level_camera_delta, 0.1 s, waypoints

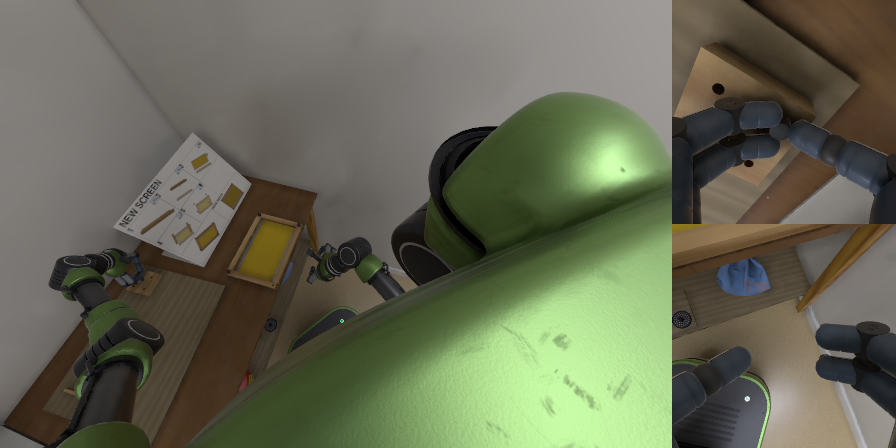R -68 777 261, -37 82 44, 54 -20 82, 40, tips 0 -29 130, 12 28 130, -12 28 131. L -722 821 228, 1 100 -3, -24 3 97, 4, tips 0 12 129, 12 -10 131, -12 -9 131. Base. Head -37 62. Camera 1653, 0 88 47, 100 0 0

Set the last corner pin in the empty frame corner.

R500500500500500500499t500500500i500500500m500500500 L500496500501501501498t500499499i500502499m500501499 E502500
